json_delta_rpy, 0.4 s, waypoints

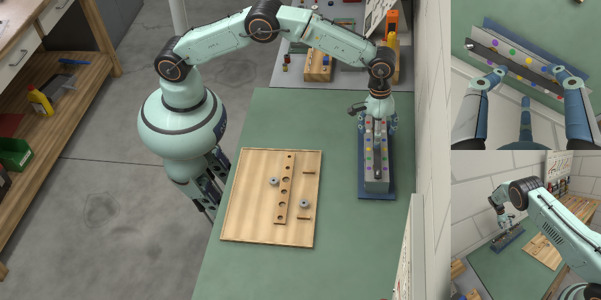R 649 -119 129, 1 -13 -99, 0 99 -13, 78, tips 0 -44 153, 42 24 153, -42 24 153. Base. Camera 614 -1221 1270, -27 63 -72, 96 23 -16

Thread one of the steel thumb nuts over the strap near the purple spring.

{"arm": {"position": {"x": -11.1, "y": -11.1, "z": -0.1}, "grip": 0.38, "thumb": {"thumb_x": 0.0, "thumb_y": 19.1, "thumb_z": -6.4}, "index": {"index_x": -11.4, "index_y": -6.3, "index_z": -4.7}, "middle": {"middle_x": 11.2, "middle_y": -5.9, "middle_z": -4.7}}, "base": {"forward": 0.0, "left": 0.1, "turn_left": 0.0}}
